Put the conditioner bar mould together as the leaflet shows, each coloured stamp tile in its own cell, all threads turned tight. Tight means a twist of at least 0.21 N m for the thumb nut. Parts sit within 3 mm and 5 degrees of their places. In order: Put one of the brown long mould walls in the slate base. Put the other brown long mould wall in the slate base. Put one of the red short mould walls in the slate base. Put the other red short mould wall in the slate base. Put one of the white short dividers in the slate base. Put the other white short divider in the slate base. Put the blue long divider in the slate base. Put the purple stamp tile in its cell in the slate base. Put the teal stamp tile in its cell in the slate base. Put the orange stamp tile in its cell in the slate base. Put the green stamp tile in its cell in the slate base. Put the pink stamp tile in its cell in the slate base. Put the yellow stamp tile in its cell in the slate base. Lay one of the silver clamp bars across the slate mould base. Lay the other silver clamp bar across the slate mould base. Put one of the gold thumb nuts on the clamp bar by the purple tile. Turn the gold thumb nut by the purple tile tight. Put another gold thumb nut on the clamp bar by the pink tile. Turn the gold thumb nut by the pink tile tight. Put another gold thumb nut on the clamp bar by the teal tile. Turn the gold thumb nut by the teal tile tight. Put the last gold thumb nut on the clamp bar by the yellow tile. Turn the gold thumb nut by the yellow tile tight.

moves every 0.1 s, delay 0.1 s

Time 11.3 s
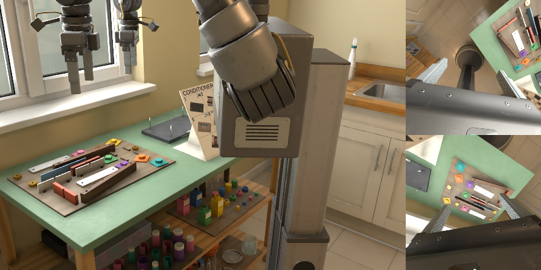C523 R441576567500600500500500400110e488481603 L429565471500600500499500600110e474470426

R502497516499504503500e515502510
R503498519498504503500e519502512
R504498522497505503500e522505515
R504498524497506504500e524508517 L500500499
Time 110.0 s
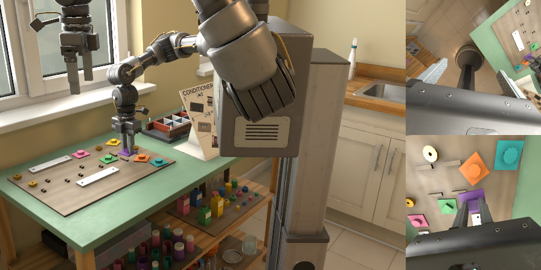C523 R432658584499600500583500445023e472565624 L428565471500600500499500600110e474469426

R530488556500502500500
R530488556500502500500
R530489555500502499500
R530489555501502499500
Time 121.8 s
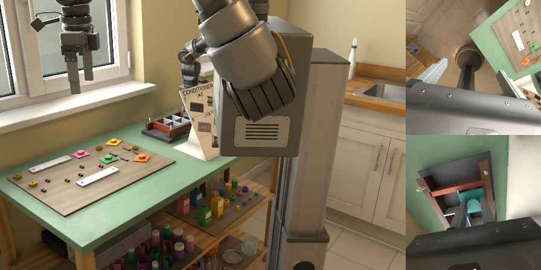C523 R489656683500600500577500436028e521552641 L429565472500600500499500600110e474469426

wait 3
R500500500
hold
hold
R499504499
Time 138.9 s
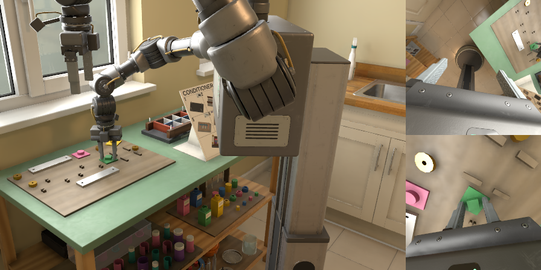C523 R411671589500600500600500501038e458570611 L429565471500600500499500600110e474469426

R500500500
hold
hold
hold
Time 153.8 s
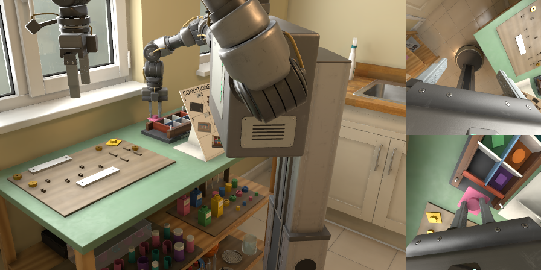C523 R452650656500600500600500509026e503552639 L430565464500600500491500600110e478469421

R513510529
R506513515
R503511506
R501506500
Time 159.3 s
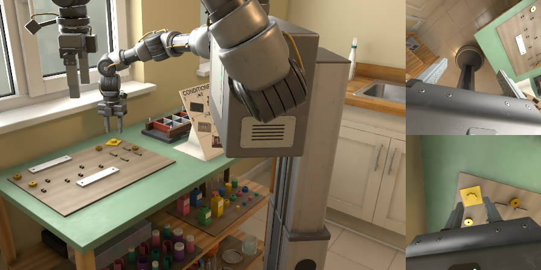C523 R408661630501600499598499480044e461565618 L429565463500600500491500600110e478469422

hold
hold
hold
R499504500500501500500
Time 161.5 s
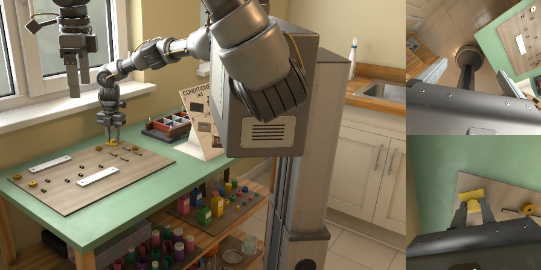C523 R407671630500600500598500479028e458571614 L430565464500600500491500600110e478469422

R502477501
R504467503499501500500
R512463509499502499500
R520464516500504499500
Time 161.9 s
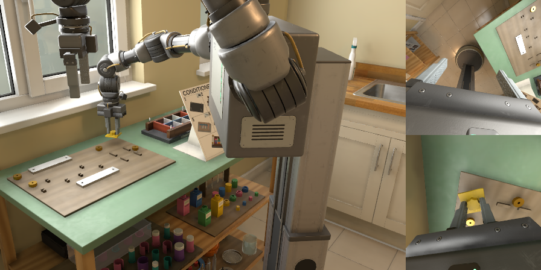C523 R408659631500600500598500478028e461565618 L430565464500600500491500600110e478469422

R531473525500506500500e533479523
R540483533500507500500
R546491538500509500500
R549495541500509500500
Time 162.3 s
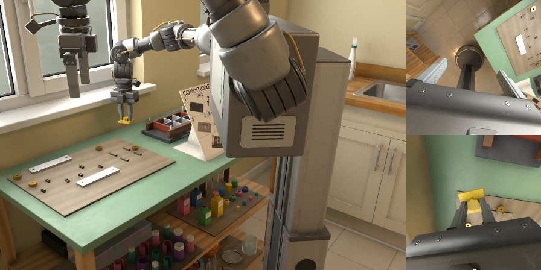C523 R422649644500600500595500469028e474557628 L430565463500600500491500600110e478469422

R550497542499509500500
R549497541500510500500
R549497541500510500500
R550497542500509499500
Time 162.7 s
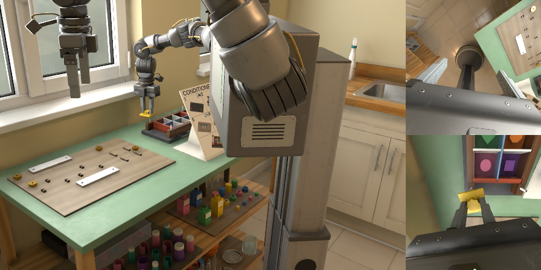C523 R443648663500600500589500455028e491554635 L430565464500600500491500600110e478469422

R550497542501509500500
R549499541501510500500
R547502539500509500500
R541506535500508500500
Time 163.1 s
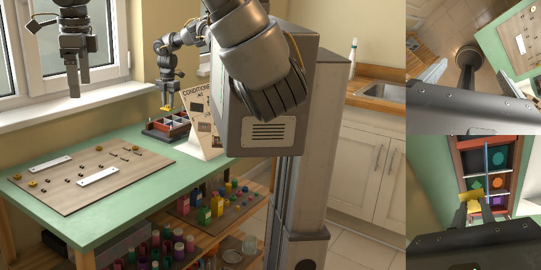C523 R465647682500600499582500443028e500553638 L430565464500600500491500600110e478469421

R531513527501506499500
R520519517501504499500
R509518508
R503514503
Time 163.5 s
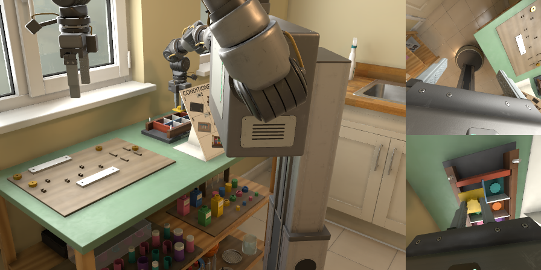C523 R477654693501600500577499436028e497559637 L430565464500600500491500600110e478469421

R501507500
hold
hold
hold
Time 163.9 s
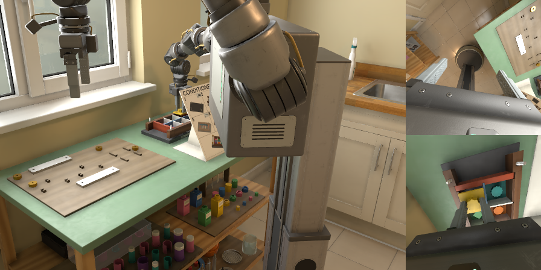C523 R477656693501600500577500436028e497561636 L430565464500600500491500600110e478469422

R500504500500501501500
R500507500
R500506499500501500500e501500500
R500504499
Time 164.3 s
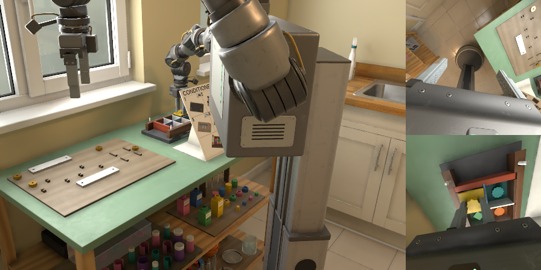C523 R477658693500600500577500436028e497562636 L430565464500600500492500600110e478469422

R501504500
R500504500
R500502500
hold
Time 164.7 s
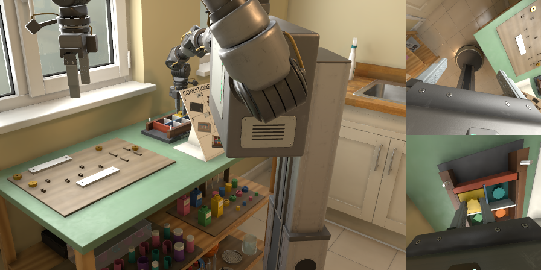C523 R477660693500600500576500435028e497563636 L430565464500600500491500600110e478469422

hold
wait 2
R500501500
R500504500
R500508499
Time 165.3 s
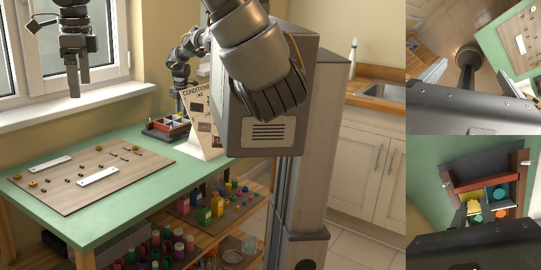C523 R477661693500600500576500435028e496563636 L430565464500600500491500600110e478469422

R500510499
R500512500
R500513500
R500510499
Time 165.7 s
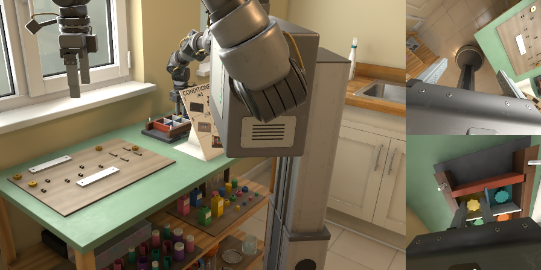C523 R477665693500600500576500435028e495567635 L430565464500600500491500600110e478469422

R500506500
hold
hold
hold
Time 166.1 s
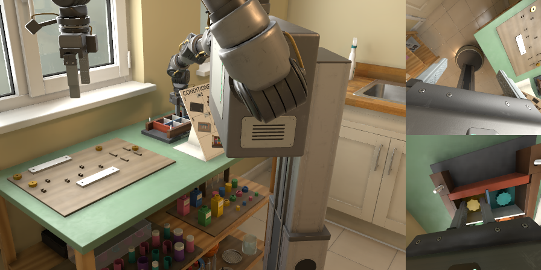C523 R477668693500600500576500435028e494570634 L430565463500600500491500600110e478469422

hold
R500501500500500500510
R500501500500500500505
hold
hold
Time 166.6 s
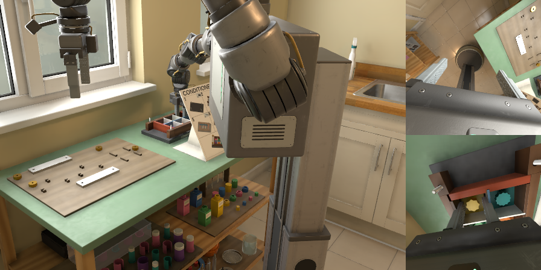C523 R477668693500600500576500435038e495570634 L430565463500600500492500600110e478469422

hold
hold
R500497500
R500492499
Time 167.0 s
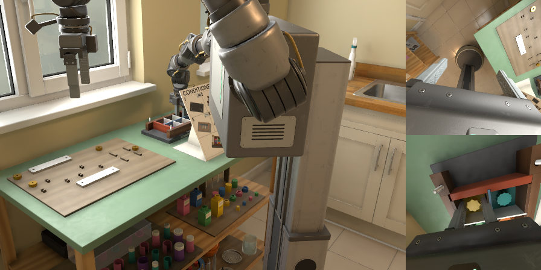C523 R477668693500600500576500435033e494570634 L430565464500600500491500600110e478469422

R500484500
R500476500
R497474494
R492476486
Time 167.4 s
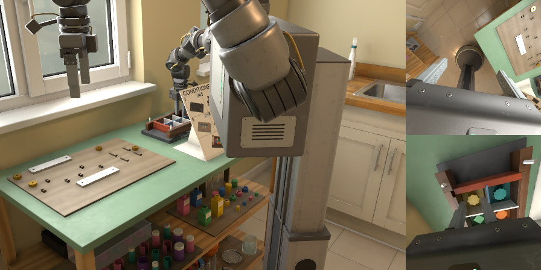C523 R477660693500600500576500435033e496564636 L430565464500600500491500600110e478469422

R485484475
R478491464
R473497455499500500521
R468500449
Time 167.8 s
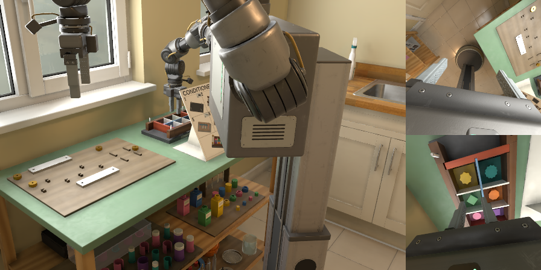C523 R469654680500600500576500435033e504554639 L430565464500600500491500600110e478469422

R467502447
R467503446
R467503446
R468503446
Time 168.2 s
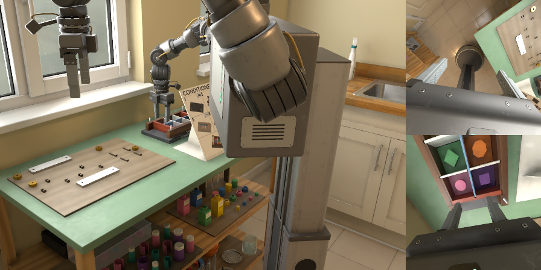C523 R455655656500600500576500435054e505552639 L430565464500600500491500600110e478469422

R470503445
R470503444500499500500
R470503444e471507493
R472503444
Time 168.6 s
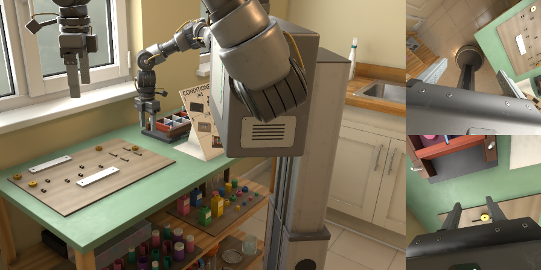C523 R443657631500600500577500436054e496555637 L430565464500600500491500600110e478469422

R472503444
R474504444
R475503443
R475502442
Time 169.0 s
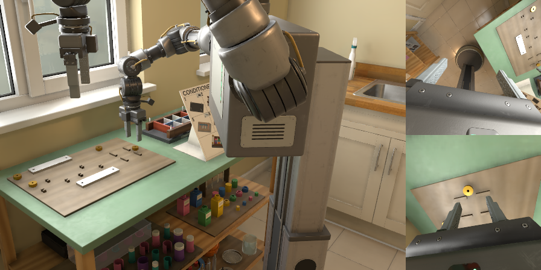C523 R431658606500600500577500436054e481560631 L430565464500600500491500600110e478469422

R476503442e457509475
R476503442
R477502444
R478503445
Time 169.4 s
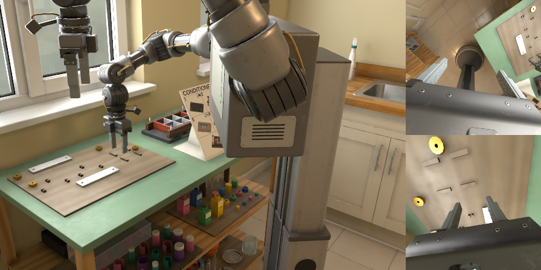C523 R421659580500600500577500436054e463564620 L430565464500600500491500600110e478469422

R481505452
R485507461
R490508474
R494508485
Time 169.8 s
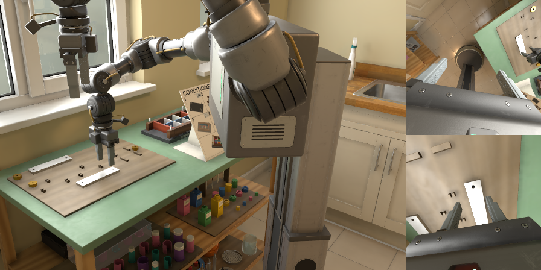C523 R414662561500600500577500436054e450570606 L429565463500600500491500600110e478469422

R497506494
hold
R500500500
hold
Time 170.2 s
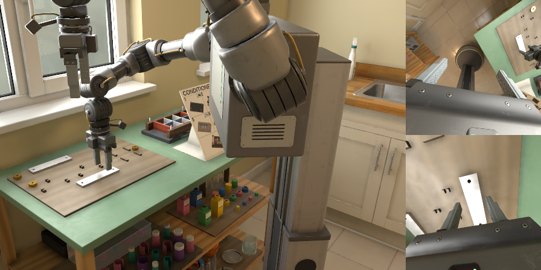C523 R413664558500600500577500436054e447572602 L430565464500600500492500600110e478469422

hold
R501505500
R501510500500499500500
R501515500
R500518500
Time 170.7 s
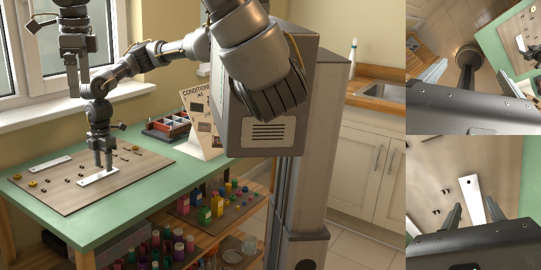C523 R413666558500600500577500436054e447573601 L430565463500600500491500600110e478469422

R500514499
R500508499
hold
R500500500
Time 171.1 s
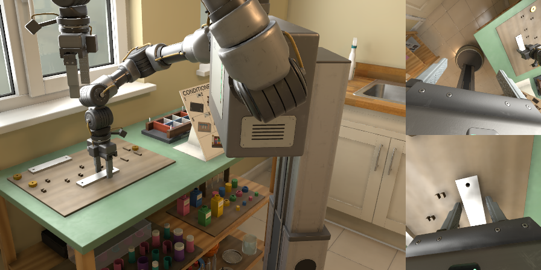C523 R413672558500600500577500437054e447576600 L430565464500600500491500600110e478469422

R500500500500500500460
R500500500500500500460
R500500500500500500460
hold
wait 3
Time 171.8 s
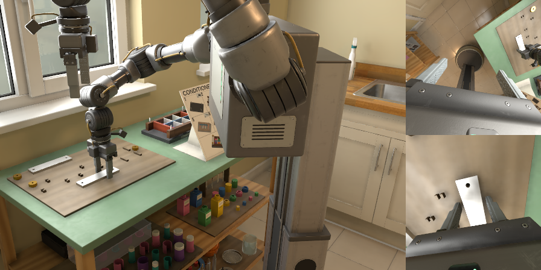C523 R413672558500600500577500437053e447576600 L430565464500600500491500600110e478469422

R500500500500500500460
hold
hold
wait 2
R500494500
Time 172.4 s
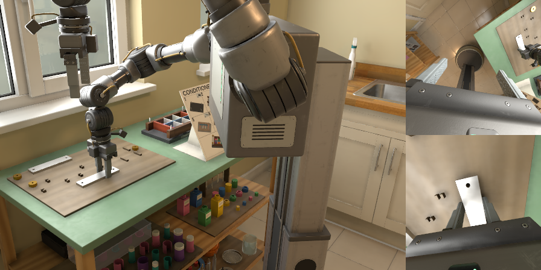C523 R413672558500600500577500436039e447576600 L430565464500600500491500600110e478469422

R500487500e499491503
R502478504500501500500e502485509
R507472511500504500500e507483515
R513473524499508500500e517482525
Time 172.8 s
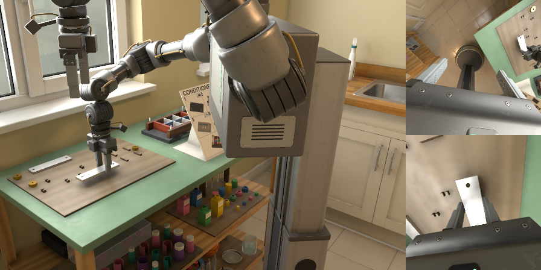C523 R414665559500600500576500435039e447573602 L429565463500600500491500600110e478469422

R519478538499512500500e526478533
R526484550500515500500e536479538
R530489556500517500500e543483538
R530492558500518500500e547487535
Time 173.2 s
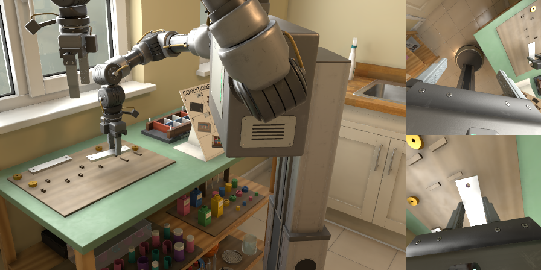C523 R423657578500600500562500422039e458564616 L430565464500600500491500600110e478469421

R530493559500518500500e549488531
R530493557500518500500e550487527
R531492558500518500500
R530492559500518500500
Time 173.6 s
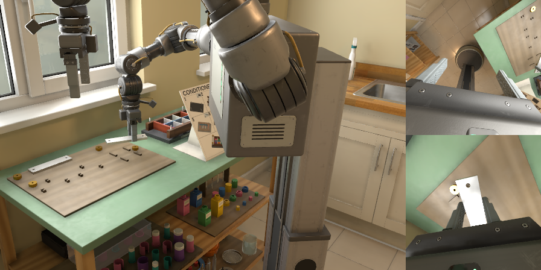C523 R435654604500600500538500408039e479558630 L430565464500600500491500600110e478469421

R529493558500518500500
R530492558500518500500
R531492558500518500500
R532492557501518500500
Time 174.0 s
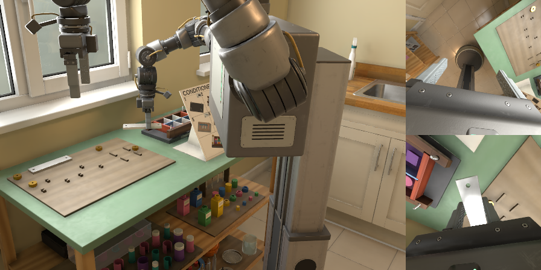C523 R447651630500600499511499401039e498553637 L430565464500600500491500600110e478469421

R532492555501518500500
R533492556500518500500
R535492555500518500500
R537492553501518500500
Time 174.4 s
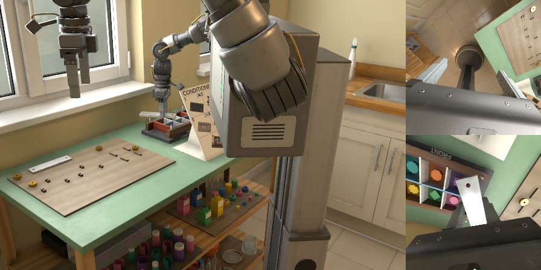C523 R461648656500600499484499401039e511549640 L430565464500600500491500600110e478469421

R540493552501518500500
R543492549501518500500
R545493545501518500500
R545496541501518500500
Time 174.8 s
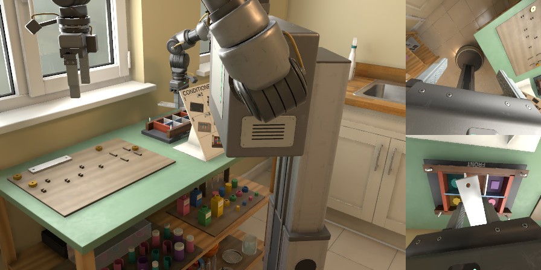C523 R479645679500600500457499410039e517546640 L430565464500600500491500600110e478469421

R541502535500516500500
R532511527500512500500
R522517518501508500500
R510517509
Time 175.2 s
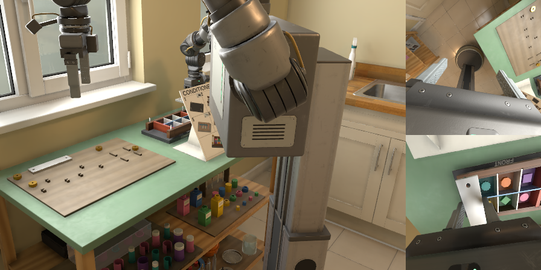C523 R494648693499600499439499421039e516548640 L430565464500600500491500600110e478469421

R504512503501501500500
R501506499
hold
hold
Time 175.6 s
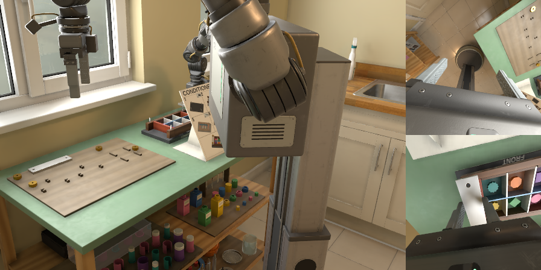C523 R496653695500600500437500422039e514551640 L430565464500600500491500600110e478469421

hold
R500502499500501499500
R501505498
R501506498
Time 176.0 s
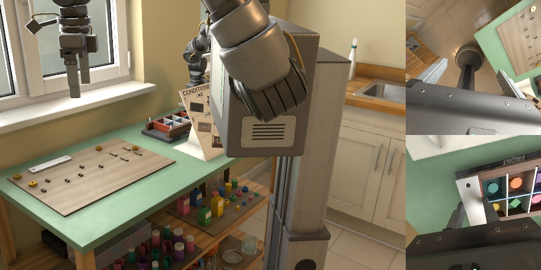C523 R496653695500600500436500423039e513551640 L430565464500600500491500600110e478469422

R500506499
R500505500
R500505500
R500507500
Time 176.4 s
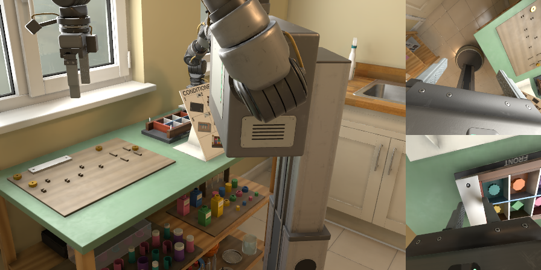C523 R497656694500600500436500423039e512552640 L430565464500600500491500600110e478469422

R500509500
R500507499
R500504499
hold
